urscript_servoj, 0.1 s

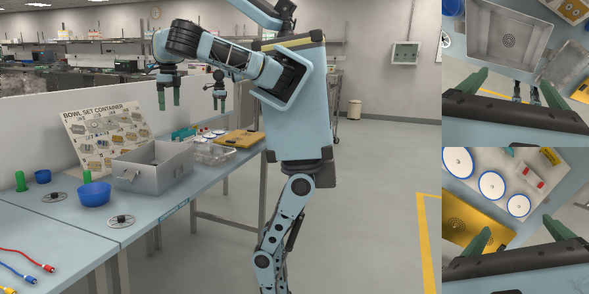R joints 98 66 -98 80 91 -81 -27, 476 -503 163, -1 0 -100, 65 -76 -1, 110. L joints 127 44 -111 107 108 -83 58, 432 218 303, 0 0 -100, 0 -100 0, 110. Torso joints 507. Base. Camera -169 1365 510, 31 -91 -28, -95 -32 1
servoj([1.7140, 1.1531, -1.7037, 1.3885, 1.5901, -1.4169, -0.4686]) # right
rq_move(0) # right
servoj([2.2220, 0.7714, -1.9385, 1.8725, 1.8859, -1.4528, 1.0207]) # left
rq_move(0) # left
set_torso([0.507])
set_base([0.000, 0.000, 0.0000])

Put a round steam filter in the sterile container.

servoj([1.6095, 1.1119, -1.7141, 1.3036, 1.5803, -1.3006, -0.5343]) # right
